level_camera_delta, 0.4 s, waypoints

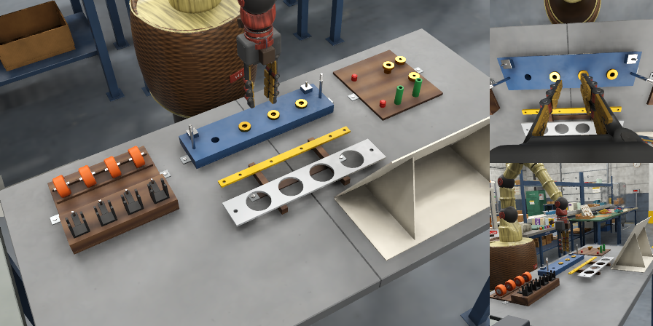R -7 881 1036, -1 100 0, 88 1 47, 41. Camera 992, -4 73 68, 100 5 0

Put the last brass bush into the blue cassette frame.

R630470574501500500500
